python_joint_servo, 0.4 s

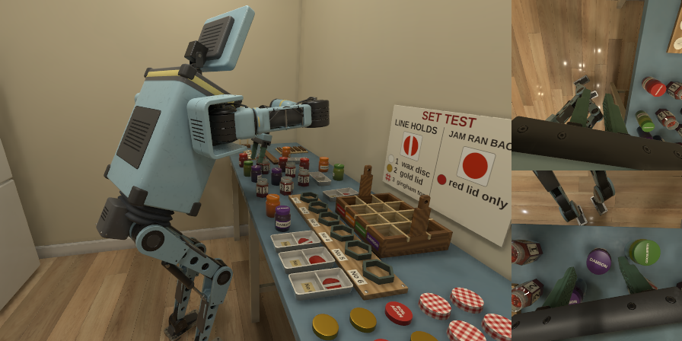R joints 123 25 -96 112 -74 82 100, 379 -49 113, -25 6 -97, 26 97 -1, 68. L joints 121 75 -67 138 109 -106 114, 330 312 225, -1 0 -100, 75 -66 -1, 22. Torso joints 375. Base. Camera -410 -960 460, 62 72 -32, 76 -65 -1
right.servo_j([2.154, 0.434, -1.684, 1.955, -1.287, 1.428, 1.746])
right.gripper.move(0.068)
left.servo_j([2.108, 1.307, -1.171, 2.402, 1.900, -1.852, 1.991])
left.gripper.move(0.022)
torso.move(0.375)
base.move(0.000, 0.000, 0.000)

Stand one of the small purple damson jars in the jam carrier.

right.servo_j([2.127, 0.429, -1.703, 1.956, -1.320, 1.407, 1.750])
left.servo_j([2.107, 1.308, -1.172, 2.402, 1.899, -1.852, 1.990])
